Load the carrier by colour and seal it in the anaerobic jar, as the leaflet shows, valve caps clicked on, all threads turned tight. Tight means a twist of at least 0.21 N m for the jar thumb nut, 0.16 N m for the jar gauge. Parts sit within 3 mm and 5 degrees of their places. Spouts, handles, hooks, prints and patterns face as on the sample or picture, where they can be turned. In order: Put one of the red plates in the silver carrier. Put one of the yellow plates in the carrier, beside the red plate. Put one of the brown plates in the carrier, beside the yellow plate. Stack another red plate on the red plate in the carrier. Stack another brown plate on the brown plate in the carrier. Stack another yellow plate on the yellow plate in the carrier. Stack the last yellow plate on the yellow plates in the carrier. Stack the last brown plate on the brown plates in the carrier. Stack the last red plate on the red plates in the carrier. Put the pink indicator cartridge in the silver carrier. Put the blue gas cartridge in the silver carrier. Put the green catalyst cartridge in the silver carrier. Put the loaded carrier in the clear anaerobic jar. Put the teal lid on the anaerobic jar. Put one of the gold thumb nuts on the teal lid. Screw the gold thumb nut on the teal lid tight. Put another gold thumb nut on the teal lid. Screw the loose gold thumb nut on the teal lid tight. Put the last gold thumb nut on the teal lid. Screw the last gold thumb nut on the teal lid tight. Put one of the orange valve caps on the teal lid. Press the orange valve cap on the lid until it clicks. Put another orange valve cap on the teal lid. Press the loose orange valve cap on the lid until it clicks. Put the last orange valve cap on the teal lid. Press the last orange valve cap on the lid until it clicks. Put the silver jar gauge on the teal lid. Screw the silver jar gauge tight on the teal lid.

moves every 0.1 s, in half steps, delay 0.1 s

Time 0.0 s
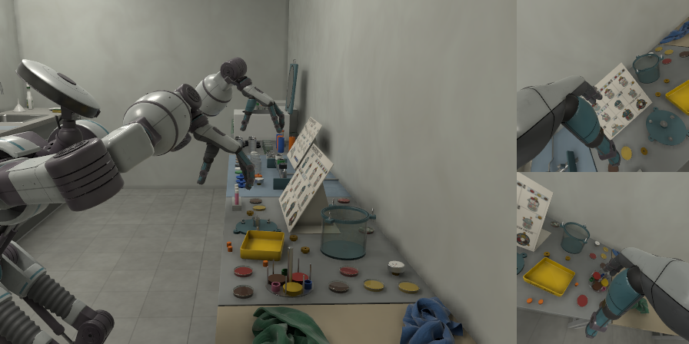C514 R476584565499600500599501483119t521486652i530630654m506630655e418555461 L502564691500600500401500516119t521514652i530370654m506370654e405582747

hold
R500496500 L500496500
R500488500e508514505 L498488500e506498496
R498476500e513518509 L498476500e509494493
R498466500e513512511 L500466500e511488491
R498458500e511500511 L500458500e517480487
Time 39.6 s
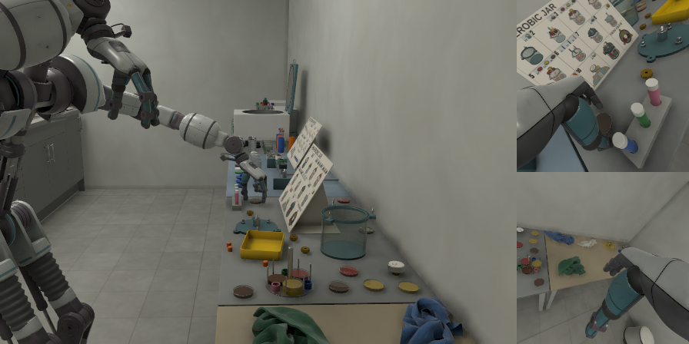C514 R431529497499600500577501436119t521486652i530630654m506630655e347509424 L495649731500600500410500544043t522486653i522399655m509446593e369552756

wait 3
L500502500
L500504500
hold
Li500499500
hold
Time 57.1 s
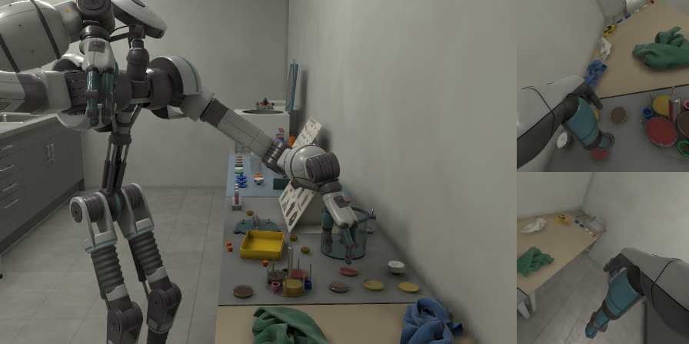C514 R414529505499600501520501402119t521486652i530630654m506630655e309515492 L560633550500600499443501583042t522484653i522399655m509446593e520593683

L525528530500462500500
L523528532500462498500
L523526532500462498500t500501500i500499500
L523526530502462498500
L522528528502464500500
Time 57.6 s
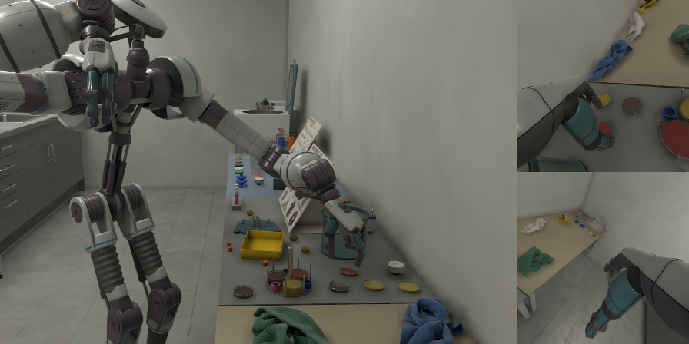C514 R414529505499600501520501402119t521486652i530630654m506630655e309515492 L567640558500600499419501559043t522486653i521398655m509446593e517597686

L520526524502468500500
L518520521500474500500
L509510511500484498500
L502504506
hold
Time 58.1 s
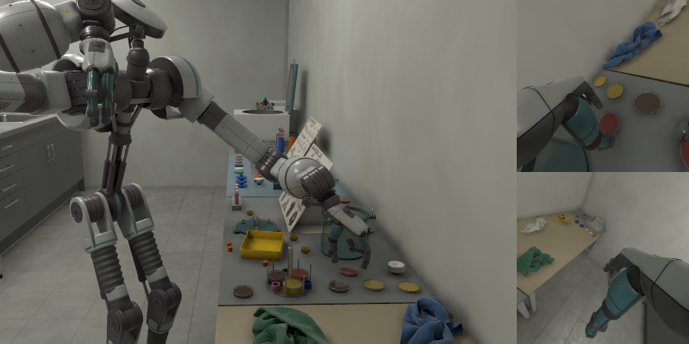C514 R414529505499600501520501402119t521486652i530630654m506630655e309515492 L570644563501600499409501542044t522486653i521398655m509446593e514601685

hold
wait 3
L500514500
L502528500
L502534500e496504500
L502524500
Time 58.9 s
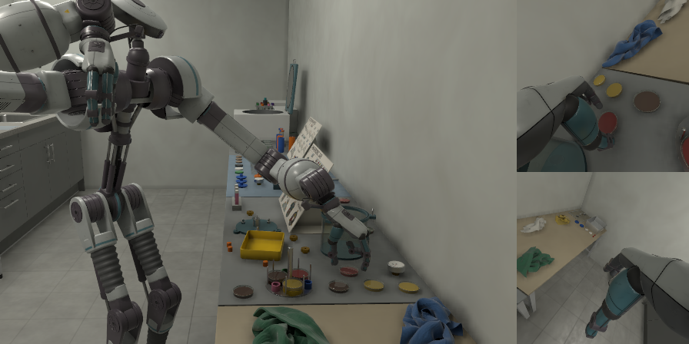C514 R414529505499600501520501402119t521486652i530630654m506630655e309515492 L570648563501600500409501542044t522486653i521398655m509446593e513602685

L502510500500500500500
hold
hold
L500502502t499501500
hold
hold
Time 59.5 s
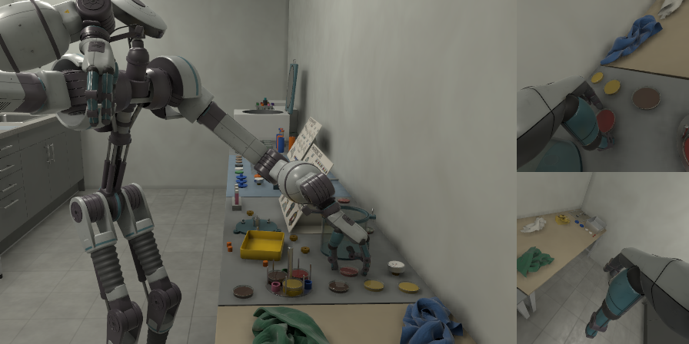C514 R414529505499600501520501402119t521486652i530630654m506630655e309515492 L570650563500600500409501542043t522485653i521398655m509446593e514601685

L500500500t499498500i500502500
Lt499495500i500505500
hold
Lt500495500i500505500
Lt500496500i500505500
Lt500496500i500505500
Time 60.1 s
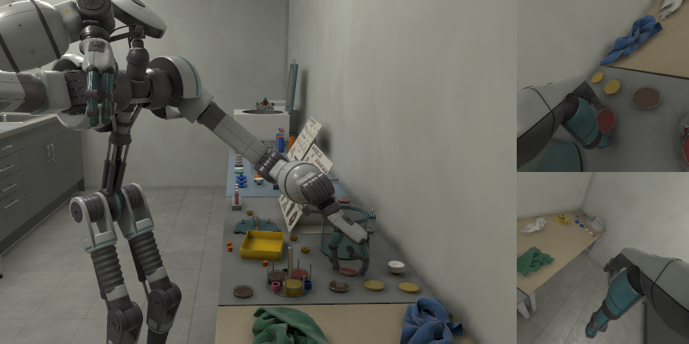C514 R414529505499600501520501402119t521486652i530630654m506630655e309515492 L570650563501600500409501542035t521481653i521405655m509446593e514601685

Lt500496500i500505500
Lt500498500i500503500
Lt501494499i501506499m500500497
Lt501490499i501510499m500501496
hold
Lt500488499i501511499m500500496
Lt500487498m500500496
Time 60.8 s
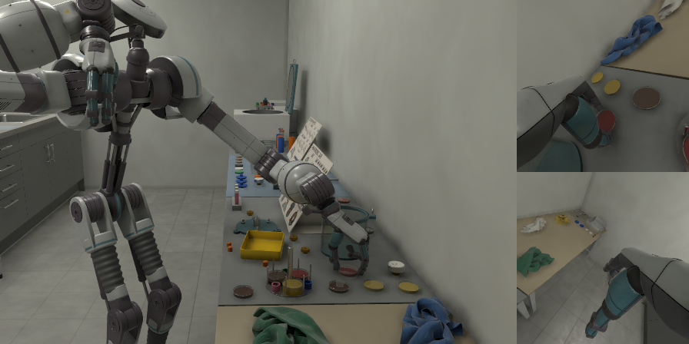C514 R414529505499600501520501402119t521486652i530630654m506630655e309515492 L570650563501600500409501542033t522480653i522407655m509446589e514601685

Lm500500496
Li502511498m500500496
L500498500
L496486498i502512498m500500496
L490472495500504500500
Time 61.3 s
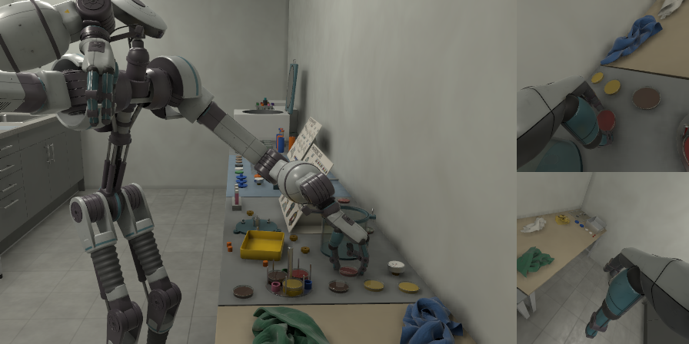C514 R414529505499600501520501402119t521486652i530630654m506630655e309515492 L570650563501600500409501542032t521479653i522407655m509446583e514601685

L469458488500508500500
L446452480500514500500t501489499i501512498m500499498
L426446474500518500500
L417442471500520500500e507490493
L413444467500520502500e509490487
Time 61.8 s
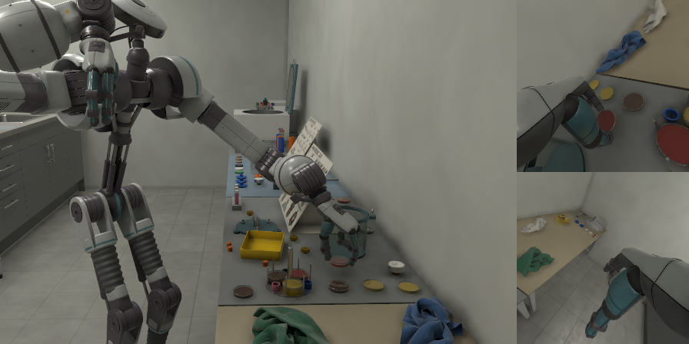C514 R414529505499600501520501402119t521486652i530630654m506630655e309515492 L558638558501600499414502552033t521479653i522408655m509445579e515600685

L413450467500522502500
L415472469500522502500
L425492472502518500500
L444510478502514502500
L463512485500510502500
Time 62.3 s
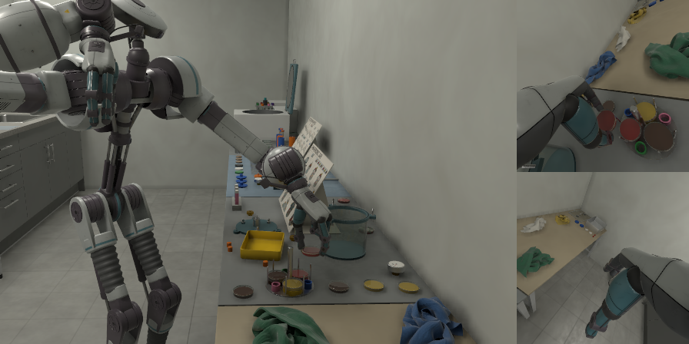C514 R414529505499600501520501402119t521486652i530630654m506630655e309515492 L537630551501600500425501566033t522479653i522408655m509445579e514601681

L483508493
hold
hold
hold
hold
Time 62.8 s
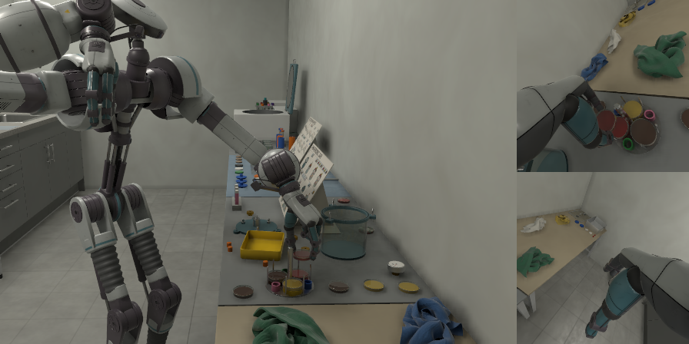C514 R414529505499600501520501402119t521486652i530630654m506630655e309515492 L534632549500600500427501568033t522479653i522408655m509445579e514601680

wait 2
L494504495t500489499i501510499m500499500
L489510491t500490499i501509499
L487520489t500491499i501508499
L491528491t500492499
L496536496i501508499e492508501
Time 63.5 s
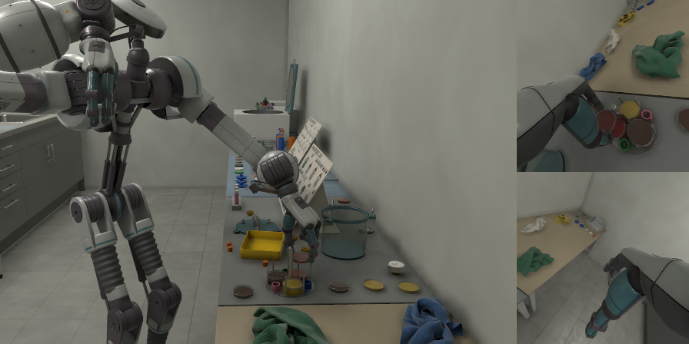C514 R414529505499600501520501402119t521486652i530630654m506630655e309515492 L532634548500600500427501568033t521479653i522407655m509444579e512603679

L498540500t500493499e493508507
L500534502
L500524500i501507499m500500501
L502510500
hold
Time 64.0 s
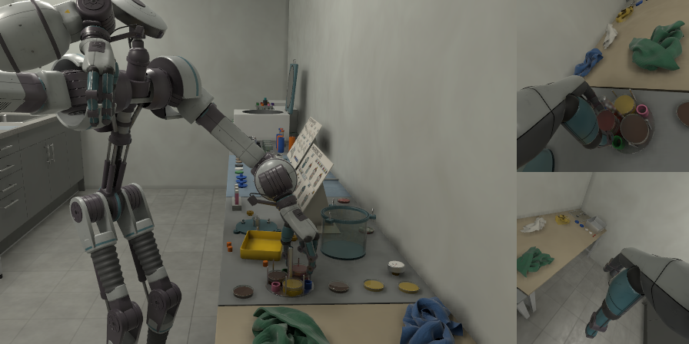C514 R414529505499600501520501402119t521486652i530630654m506630655e309515492 L532642548500600500427500568034t521480653i522407655m509444579e511605680

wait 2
L500500500t500495500i501505500
Lt500498500i500502500
Lt500501500i500499500
hold
Lt500501500i500499500
Lt500501500i500499500
Lt500503500i500497500
Lt500503500
Lt500502500i500497500m500501503
Lt501500500m500501507
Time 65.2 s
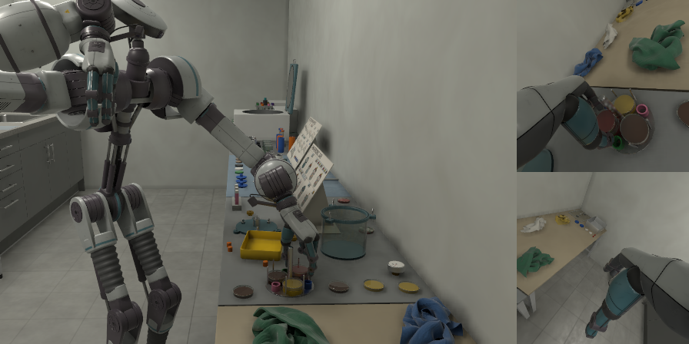C514 R414529505499600501520501402119t521486652i530630654m506630655e309515492 L532643548500600500427501568040t521483653i522403655m509444580e510605680

Lt500499500m500500507
Lm500500507
Lm500501506
Lm500501505
hold
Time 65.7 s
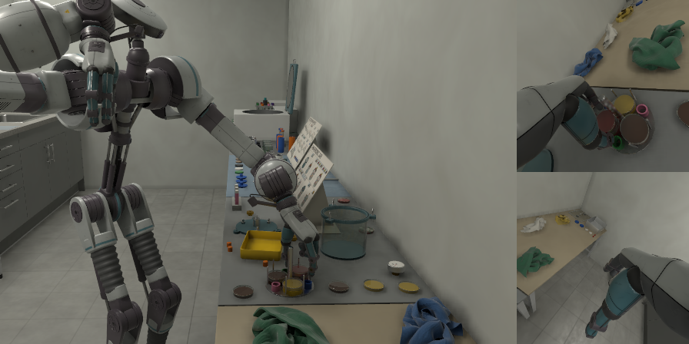C514 R414529505499600501520501402119t521486652i530630654m506630655e309515492 L532643548500600500427501568039t521483653i521402655m509446591e510605680

L500498500
L500486500
L504470498t500501500
L516452495500506500500
L531442487500512500500t500502500i500498500
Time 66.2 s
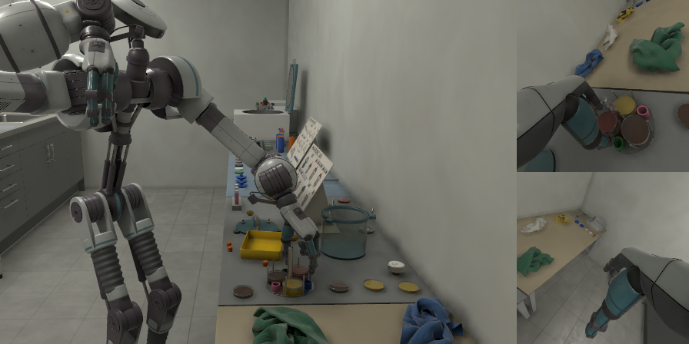C514 R414529505499600501520501402119t521486652i530630654m506630655e309515492 L532640547501600499427501568039t521483653i521402655m509446592e511604680

L557452479500520500500
L576474472500528500500e535454485
L584510469500532500500t500501500i500498500
L580538471500530500500t500502500
L562560479500524500500
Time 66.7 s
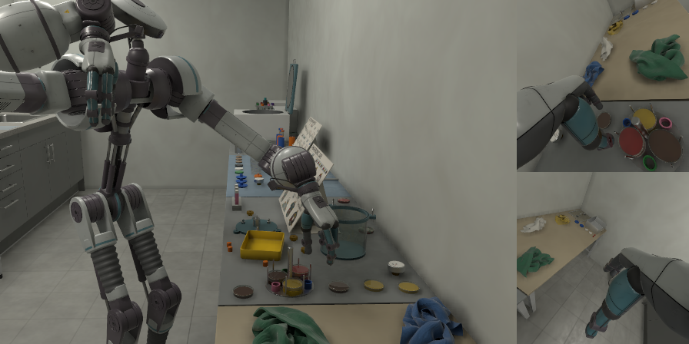C514 R414529505499600501520501402119t521486652i530630654m506630655e309515492 L549632541501600500443500582042t521485653i521399655m509446592e519594674

L547560484498516500500t500501500
L529550488498512500500
L517534493
L510516497498504498500
hold
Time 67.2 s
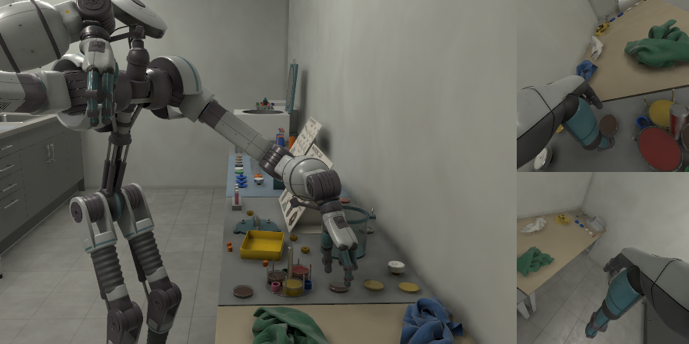C514 R414529505499600501520501402119t521486652i530630654m506630655e309515492 L558644537500600500454500589043t521486653i521398655m509446592e518594671

hold
hold
hold
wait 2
L500514500
L500528502
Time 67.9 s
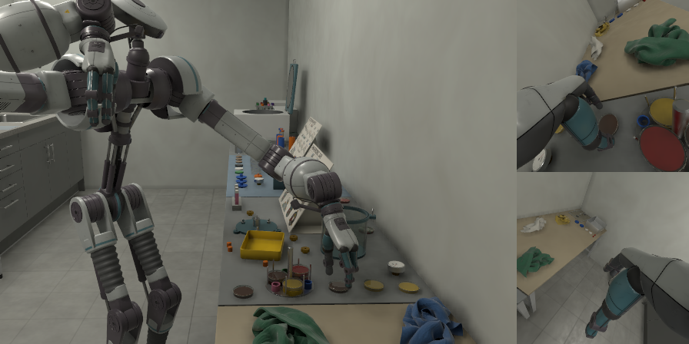C514 R414529505499600501520501402119t521486652i530630654m506630655e309515492 L558644538501600499454501589043t521486653i521398655m509446592e518595672

L498532502
L500524500
hold
L498506500
hold
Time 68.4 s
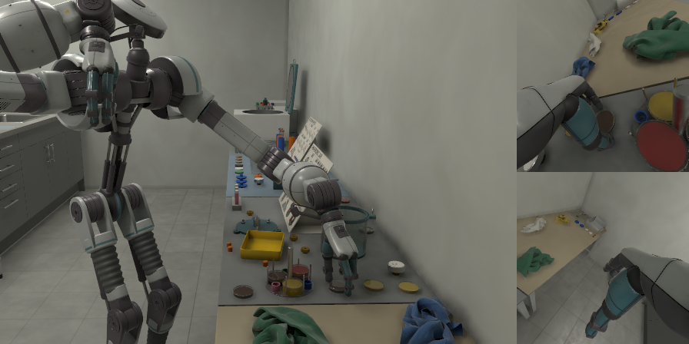C514 R414529505499600501520501402119t521486652i530630654m506630655e309515492 L558650538501600499454501589044t521486653i521398655m509446592e516596671

hold
L500502500
L500500500t501498500i500501500
Lt501495500i500505500
hold
Lt500495500i500505500
Lt500496500i500505500
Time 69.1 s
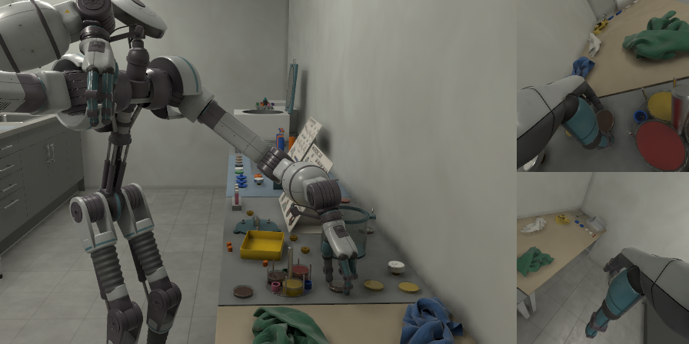C514 R414529505499600501520501402119t521486652i530630654m506630655e309515492 L558650538501600499454501589037t521482653i521403655m509446592e516596671

Lt500496500i500505500
Lt500496500i500506500
Lt500498500i500503500
Lt501494499i501506499m500500498
Lt501490499i502510498m500501496
Li501510498
Lt500488499i501511499m500500496
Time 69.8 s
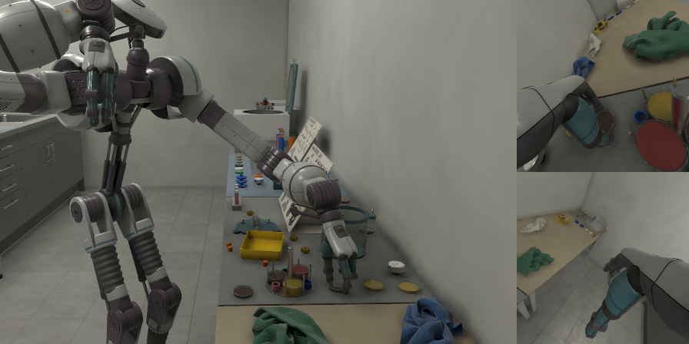C514 R414529505499600501520501402119t521486652i530630654m506630655e309515492 L558650538501600499454501589032t522480653i522408655m509446590e516596672

Lm500500496
Lm500500496
Lm500500496
L500498500
L500484500m500500496
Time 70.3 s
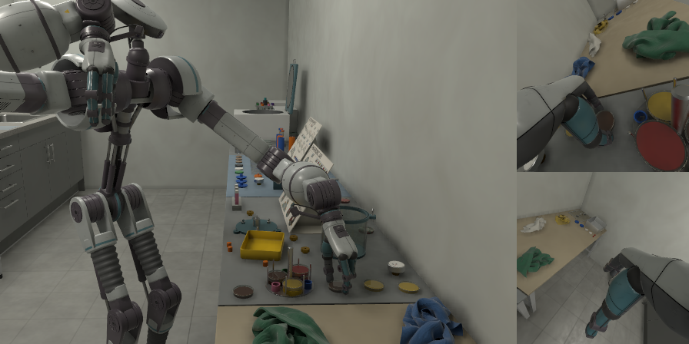C514 R414529505499600501520501402119t521486652i530630654m506630655e309515492 L558650538501600499454501589032t521479653i522408655m509446584e516596672

L496466500500502500500
L482442503500508500500e519476510
L466426507500514500500m500499498e522470518
L449412510500522500500
L433410512500530502500
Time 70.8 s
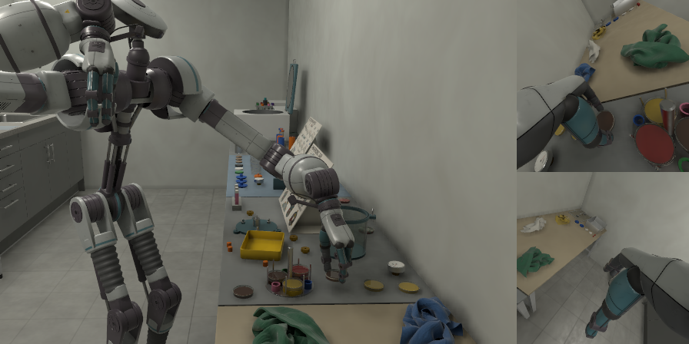C514 R414529505499600501520501402119t521486652i530630654m506630655e309515492 L553637539501600499460502592032t521479653i522408655m509446579e520591675

L427412514502532502500
L427412512502534502500
L423420512500536502500
L417436513500536502500
L413460513502538502500
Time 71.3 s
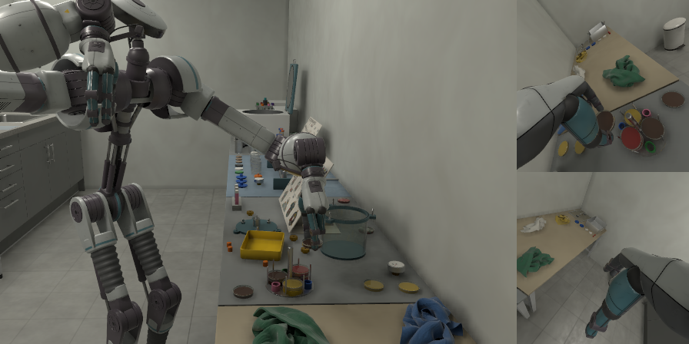C514 R414529505499600501520501402119t521486652i530630654m506630655e309515492 L534616542501600499489502599032t521479653i522408655m509445579e524585679

L413486515502538502500
L419524515502536502500e497508508
L429554512500532502500
L452576508500522502500
L476582504500512502500
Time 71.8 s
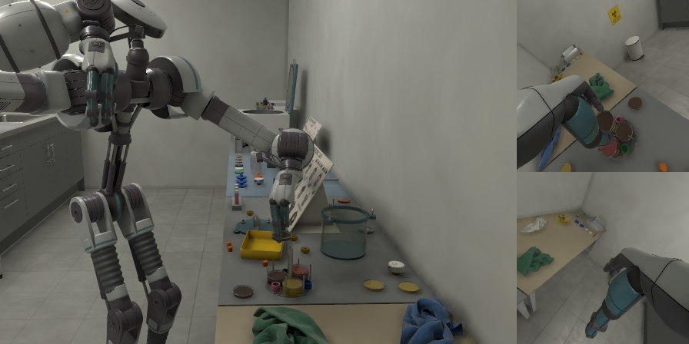C514 R414529505499600501520501402119t521486652i530630654m506630655e309515492 L514619545501600499519501598032t521479653i522408655m509445579e523588681

L492568501
L496546500500502502500
L498522500
hold
hold
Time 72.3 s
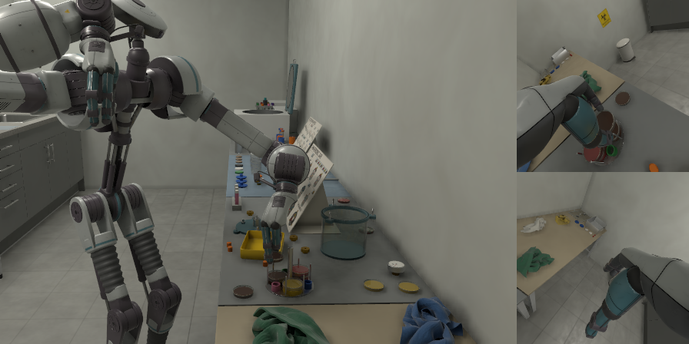C514 R414529505499600501520501402119t521486652i530630654m506630655e309515492 L512632545500600499522501597032t521479653i522408655m509445579e520593682

hold
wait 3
L508504497t501490499i501510498m500499500
L514510495t501491499i501509498
L516518495t501492499i501508499
L512526497500498500500t501493499i501507499
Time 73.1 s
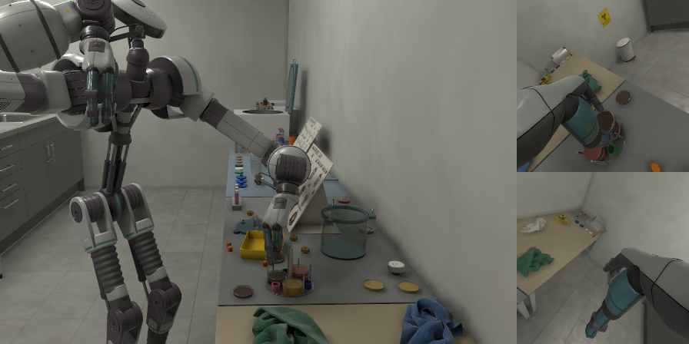C514 R414529505499600501520501402119t521486652i530630654m506630655e309515492 L514633545500600499522501597033t521479653i522408655m509445579e520593681

L506536500
L500540500
L498532500i501507499
L498522500
L500510500t501493499m500500501
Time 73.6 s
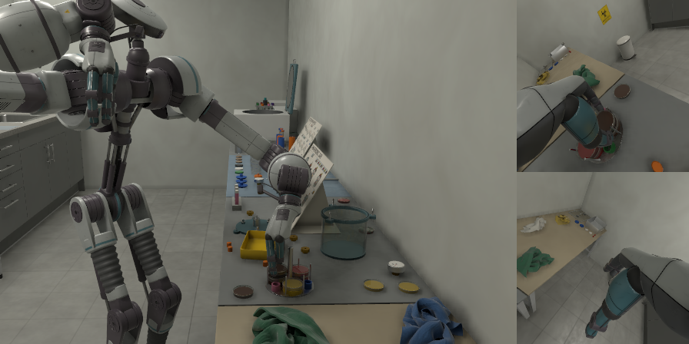C514 R414529505499600501520501402119t521486652i530630654m506630655e309515492 L515641545500600499522501598033t522479653i522408655m509444579e518596682

hold
L500500500
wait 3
Lt500497500i500503500
Lt499500500i500501500
Lt500501500i500499500
hold
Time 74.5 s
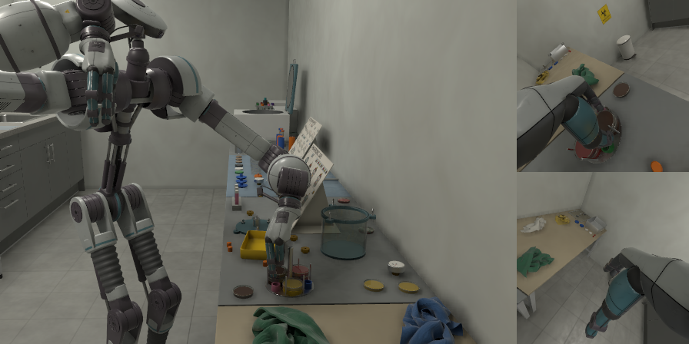C514 R414529505499600501520501402119t521486652i530630654m506630655e309515492 L515642545500600499521501598036t522481653i522406655m509444580e518596682

Lt500501500i500499500
Lt500501500i500499500
Lt500504500i500496500
Li500497500
Lt500501500i500497500m500501504
Lt500499500m500501508
Lm500501509
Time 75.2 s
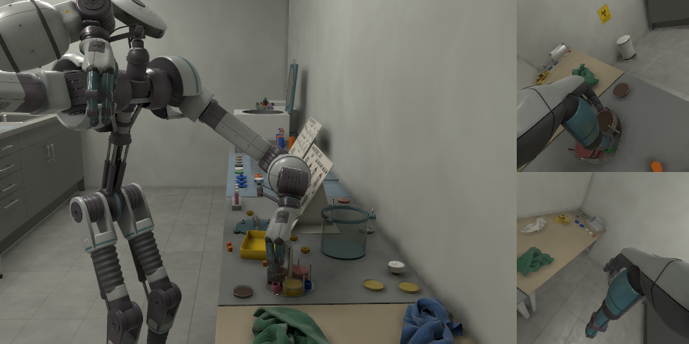C514 R414529505499600501520501402119t521486652i530630654m506630655e309515492 L515642545500600499521501598040t522484653i522402655m509446584e518596682

Li500499500m500500507
Lm500500505
hold
Lm500500502
L500490500
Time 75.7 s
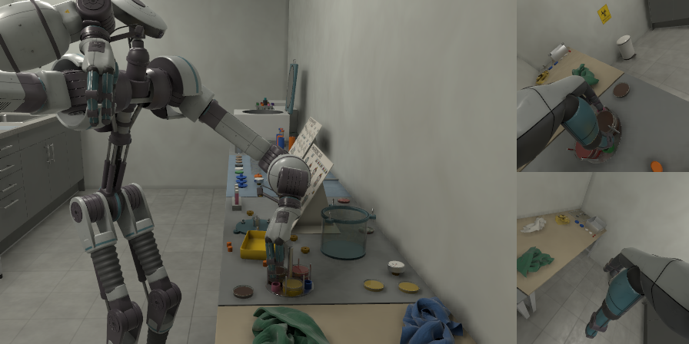C514 R414529505499600501520501402119t521486652i530630654m506630655e309515492 L515642545500600499521501598039t522483653i522401655m509446592e518596682

L500474500
L504450500
L510428499500498500500
L526412498500494500500e528458494
L548410496500488500500
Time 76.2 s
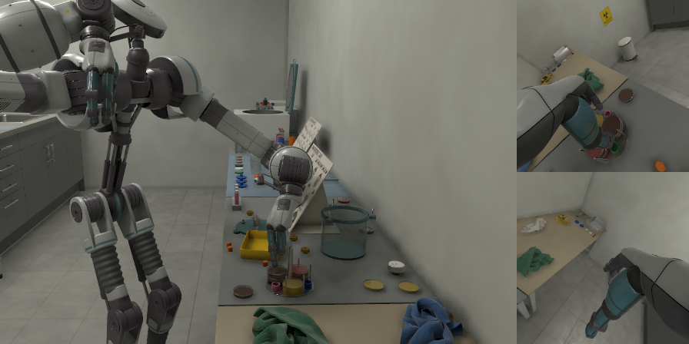C514 R414529505499600501520501402119t521486652i530630654m506630655e309515492 L517628545500600499520501598039t522483653i522401655m509446592e521591681

L576430496500480500500i500499500
L598468496502474502500
L612504495502470500500t500501500
L616526493500470500500
L614536493498470498500i500499500
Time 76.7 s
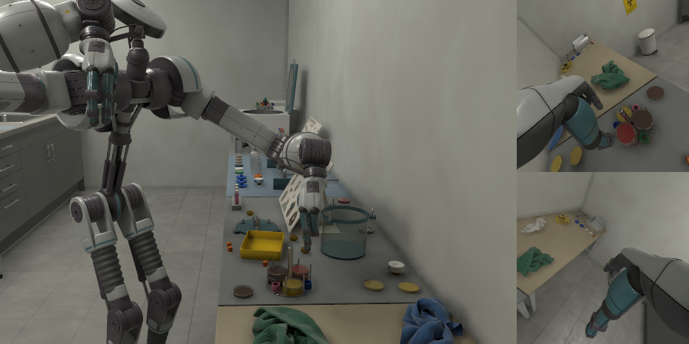C514 R414529505499600501520501402119t521486652i530630654m506630655e309515492 L542621543499600500498500600040t522484653i522401655m509446592e525585679

L614538493500468498500
L612536493500468498500t500501500i500499500
L614536491500470498500e502492472
L614538493500470498500t500501500i500499500
L616538491500470496500
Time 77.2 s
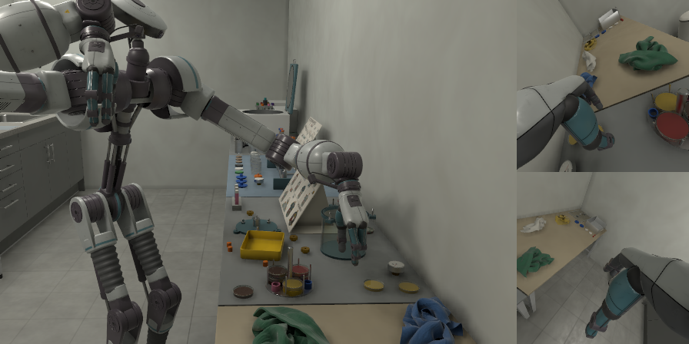C514 R414529505499600501520501402119t521486652i530630654m506630655e309515492 L571631541499600500471500596041t522484653i522400655m509446592e525584671

L614540493500468496500t500501500i500499500
L614538493498468496500i500499500
L608538493500470496500t500501500i500499500
L596540492500474496500
L576534492500480496500
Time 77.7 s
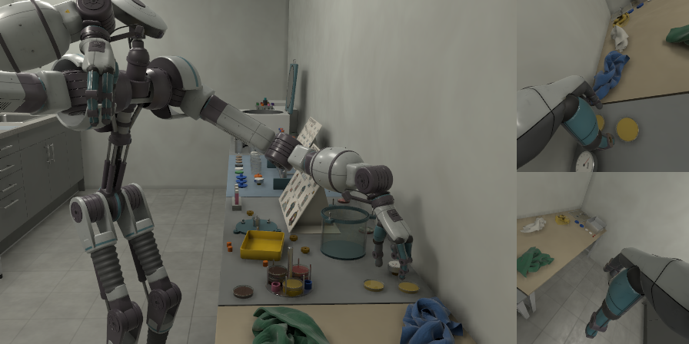C514 R414529505499600501520501402119t521486652i530630654m506630655e309515492 L599641540499600500447500585043t522485653i521398655m509446592e523580656

L554528496500486496500
L532516497500490496500
L514508499
hold
hold
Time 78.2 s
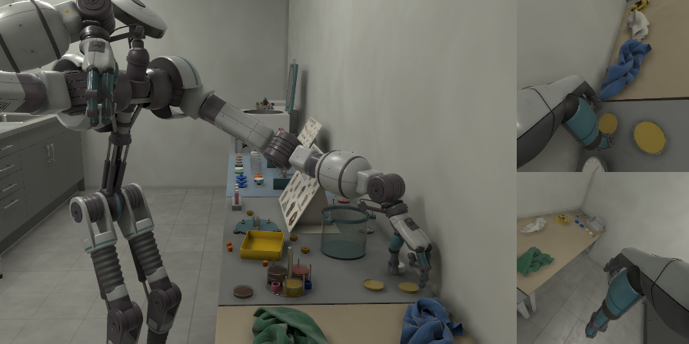C514 R414529505499600501520501402119t521486652i530630654m506630655e309515492 L607644539500600499441501580043t522485653i521398655m509446592e522578649

hold
hold
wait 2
L502514500
L502526498
L502532498
